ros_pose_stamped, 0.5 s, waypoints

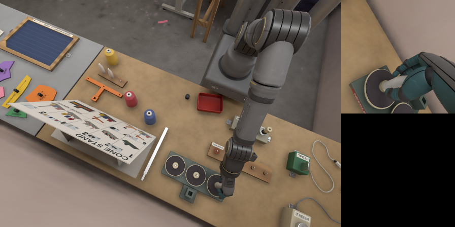R 548 116 73, -1 -2 -100, 94 33 -2, 25, tips 13 20 105, 18 58 105, 3 58 105. Base. Camera 620 -101 761, -35 -10 -93, -40 91 5
pose: {position: {x: 0.5482, y: 0.1164, z: 0.0732}, orientation: {x: 0.580, y: 0.815, z: -0.010, w: 0.001}}
gripper: {position: 0.0253}
thumb: {thumb_x: 0.0127, thumb_y: 0.0204, thumb_z: 0.1046}
index: {index_x: 0.0176, index_y: 0.0583, index_z: 0.1055}
middle: {middle_x: 0.0030, middle_y: 0.0583, middle_z: 0.1049}
base: {forward: 0.0000, left: 0.0000, turn_left: 0.000}

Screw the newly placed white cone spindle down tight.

pose: {position: {x: 0.5532, y: 0.1145, z: 0.0799}, orientation: {x: 0.091, y: 0.996, z: -0.001, w: 0.004}}
gripper: {position: 0.0251}
thumb: {thumb_x: 0.0120, thumb_y: 0.0202, thumb_z: 0.1046}
index: {index_x: 0.0176, index_y: 0.0582, index_z: 0.1055}
